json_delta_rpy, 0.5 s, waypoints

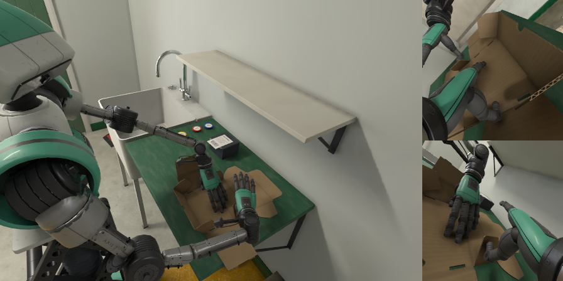R 552 -190 55, 31 48 -82, 44 69 57, 96, tips 15 16 107, 27 143 97, 4 154 102, -18 145 98, -39 124 84. L 485 -63 -3, 2 9 -100, 5 99 9, 96, tips 16 -16 107, 27 -142 99, 5 -157 97, -18 -144 99, -38 -123 85. Base. Camera 99 -642 807, 45 67 -59, 84 -53 5

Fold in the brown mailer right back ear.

{"right": {"position": {"x": 5.5, "y": 15.3, "z": -21.2}, "rotation": {"roll": -2.1, "pitch": 1.6, "yaw": 0.0}, "thumb": {"thumb_x": 0.3, "thumb_y": 0.2, "thumb_z": 0.0}, "index": {"index_x": 0.1, "index_y": 0.9, "index_z": -0.9}, "middle": {"middle_x": -0.9, "middle_y": -0.7, "middle_z": 0.0}, "ring": {"ring_x": 0.0, "ring_y": 0.1, "ring_z": -0.1}}, "left": {"position": {"x": -1.9, "y": 4.7, "z": -15.7}, "rotation": {"roll": 2.9, "pitch": 0.7, "yaw": 0.1}, "thumb": {"thumb_x": -0.7, "thumb_y": -0.5, "thumb_z": 0.1}, "index": {"index_x": -0.9, "index_y": 5.7, "index_z": 5.7}, "middle": {"middle_x": -0.4, "middle_y": 3.3, "middle_z": 4.5}, "ring": {"ring_x": 0.1, "ring_y": 4.5, "ring_z": 4.6}, "little": {"little_x": 0.0, "little_y": -0.1, "little_z": -0.1}}}
